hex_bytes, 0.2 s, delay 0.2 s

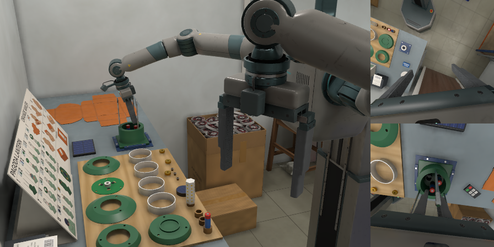R -254 655 1678, 22 97 7, -30 0 95, 25. L 121 331 577, 0 100 0, 75 0 -66, 128. Base. Camera 770, -1 38 93, 100 2 0

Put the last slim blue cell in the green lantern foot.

77E7F95CB800800800CDD800800800800800800000800800800
